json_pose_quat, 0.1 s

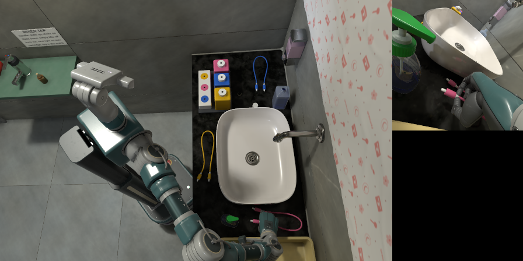R 264 -567 37, 1 4 -100, 77 64 4, 0, tips 18 37 106, 19 54 107, 6 43 67, -10 40 60, -21 40 54. Base. Camera 82 -538 1348, 17 35 -92, 77 -63 -10
{"arm": {"position": [0.264, -0.567, 0.037], "rotation": [0.004, -0.423, -0.906, -0.023], "gripper": 0.000, "thumb": [0.018, 0.037, 0.106], "index": [0.019, 0.054, 0.107], "middle": [0.006, 0.043, 0.067], "ring": [-0.010, 0.040, 0.060], "little": [-0.021, 0.040, 0.054]}, "base": [0.000, 0.000, 0.000]}

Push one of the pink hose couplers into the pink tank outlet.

{"arm": {"position": [0.256, -0.568, 0.068], "rotation": [-0.121, -0.415, -0.902, 0.006], "thumb": [0.019, 0.052, 0.098], "index": [0.022, 0.041, 0.099], "middle": [0.006, 0.043, 0.064], "ring": [-0.010, 0.041, 0.058], "little": [-0.021, 0.040, 0.053]}}
